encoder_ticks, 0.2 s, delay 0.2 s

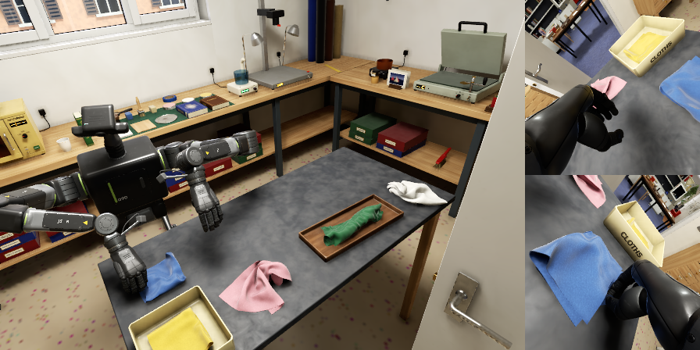R joints 130 31 -121 118 65 -57 80, 504 -82 15, 4 -8 -100, 96 28 2, 0, tips 14 42 122, 16 55 124, 5 54 124, -13 50 122, -27 52 109. L joints 116 49 -82 115 76 -87 61, 504 166 139, 0 1 -100, -100 9 0, 26, tips 15 -26 124, 21 -67 125, 4 -67 126, -12 -68 122, -28 -70 109. Torso joints 178. Base. Camera 1299 -34 823, -74 40 -54, 52 85 -8
3530,2399,666,3394,2785,1397,2953,0,14,42,122,16,55,124,5,54,124,-13,50,122,-27,52,109,3372,2602,1116,3358,2914,1063,2746,26,15,-26,124,21,-67,125,4,-67,126,-12,-68,122,-28,-70,109,178,0,0,2048

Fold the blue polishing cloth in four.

3548,2418,680,3406,2793,1394,2950,0,19,70,108,19,37,117,5,45,120,-13,50,122,-27,52,109,3373,2602,1116,3359,2914,1063,2746,26,15,-27,124,21,-68,125,4,-67,126,-12,-68,121,-28,-70,109,179,0,0,2048
